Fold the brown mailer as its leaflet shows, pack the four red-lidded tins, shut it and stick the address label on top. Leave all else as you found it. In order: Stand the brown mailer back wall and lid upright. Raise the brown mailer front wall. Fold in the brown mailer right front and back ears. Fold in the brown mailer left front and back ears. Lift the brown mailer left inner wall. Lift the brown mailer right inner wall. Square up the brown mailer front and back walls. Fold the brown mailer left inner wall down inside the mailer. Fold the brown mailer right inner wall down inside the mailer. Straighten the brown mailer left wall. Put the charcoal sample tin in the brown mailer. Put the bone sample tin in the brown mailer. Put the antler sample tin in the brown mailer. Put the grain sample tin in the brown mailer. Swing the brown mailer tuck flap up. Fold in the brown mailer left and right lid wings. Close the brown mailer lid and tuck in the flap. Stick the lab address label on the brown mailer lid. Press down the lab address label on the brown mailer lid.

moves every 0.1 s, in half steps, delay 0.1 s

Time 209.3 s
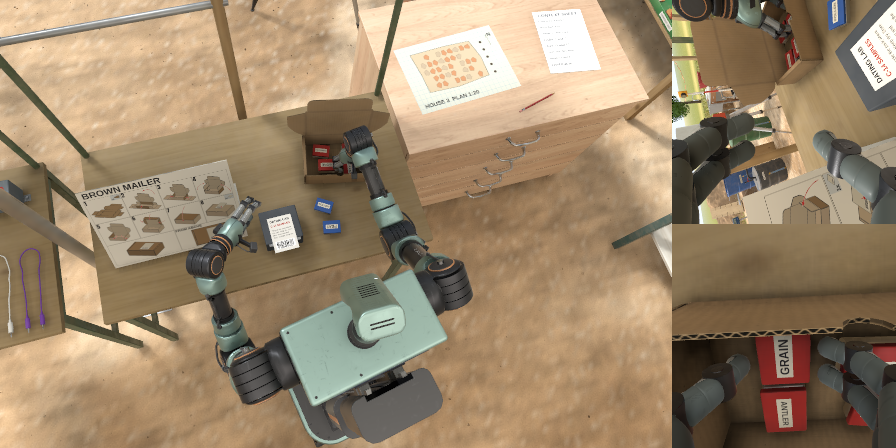C571 R534888434499599511400500493051t500465645i512533647m488534647e566851357 L460837373540549577472587459044t500531645i512470647m488470646e455864274

R503422492517500507500
R504418487523500510500
R502432487521500510500
R501464493512500505500
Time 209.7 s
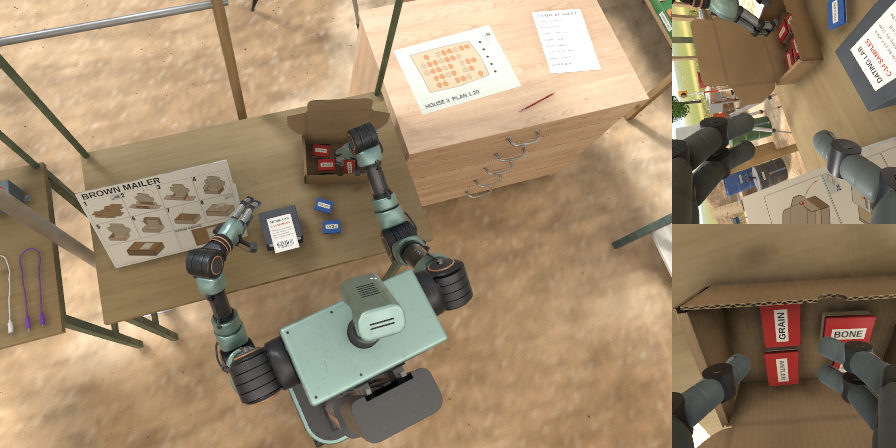C571 R534873433495598521400496493051t500465645i512533647m488534647e567852356 L460837373540549577472587459044t500531645i512470647m488470646e455864274

hold
hold
hold
hold
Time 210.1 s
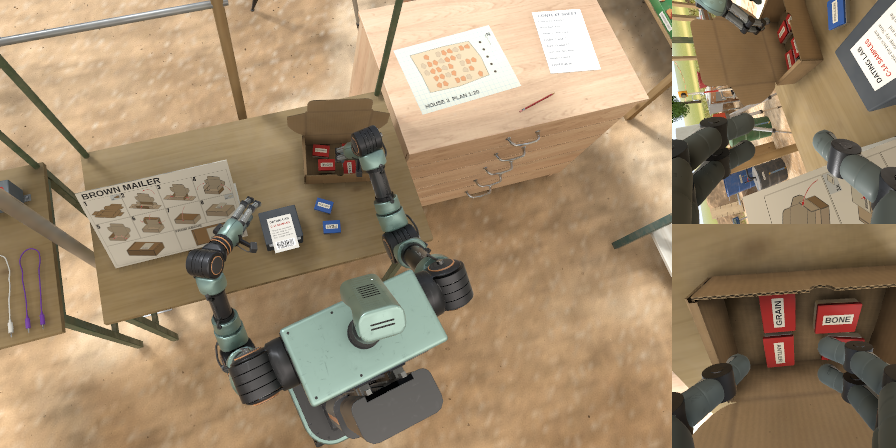C571 R534869432492596526400494492051t500465645i512533647m488534647e568853355 L459837373540549577472587459044t500531645i512470647m488470646e455864274

B500500499
B500497490
B501491473
B502484454
